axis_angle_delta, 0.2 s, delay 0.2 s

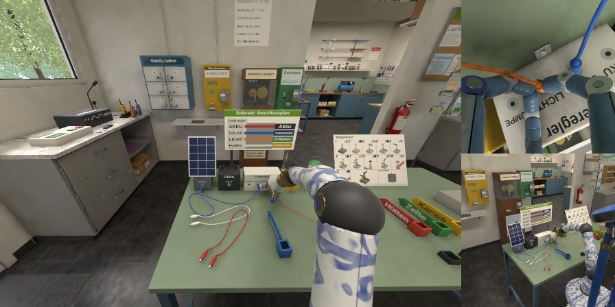R 684 -55 806, 66 19 -73, 55 54 63, 8, tips 0 -13 131, 12 7 135, -8 -5 130. Base. Camera 30 150 1328, 90 -1 -44, -1 -100 0

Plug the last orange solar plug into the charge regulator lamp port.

position: 0.8 0.2 -0.2; rotation: -0.07 -0.93 -0.37 0.7; gripper: 0.0; thumb: 0.0 1.2 -0.6; index: -1.8 -1.0 -1.4; middle: 1.4 0.1 -0.9
base: 0.0 0.0 0.0
